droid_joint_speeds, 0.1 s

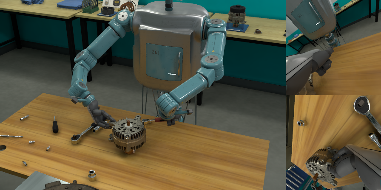R joints 52 34 -51 74 -79 61 -69, 563 -92 130, 13 99 1, 0 1 -100, 7, tips 19 38 123, 22 67 126, 4 53 121. L joints 86 15 -96 46 113 -100 -119, 500 170 102, -3 16 -99, 89 46 5, 0, tips 54 -100 78, 24 -43 56, 5 -40 53. Torso joints 288. Base. Camera 1671 512 958, -81 -33 -48, -38 93 -1

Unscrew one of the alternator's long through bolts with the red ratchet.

[-0.01, -0.01, 0.01, -0.05, 0.02, 0.01, -0.05, 1.00, 0.000, 0.000, 0.000, 0.000, 0.000, 0.000, 0.000, 0.000, 0.000, -0.13, 0.68, 0.18, 1.42, 0.14, 1.06, 1.91, 1.00, 0.000, 0.000, 0.000, 0.000, 0.000, 0.000, 0.000, 0.000, 0.000, 0.004, 0.000, 0.000, 0.00]
